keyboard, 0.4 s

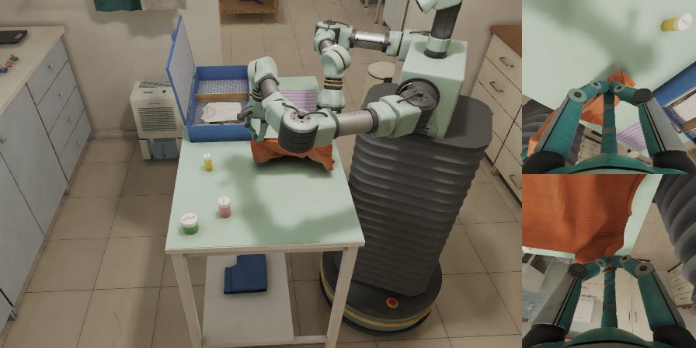R 218 824 1137, -7 91 -41, 92 -10 -38, 3, tips 0 -6 148, 9 7 148, -9 7 148. L -12 833 1138, -6 100 -1, -97 -6 22, 1, tips 0 9 148, 8 -4 149, -7 -4 149. Base. Camera 1855, 0 66 75, 100 1 0

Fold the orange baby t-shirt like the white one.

R> a8 f26 s32 k5 x3 L> a8 f24 s31 k1 x1
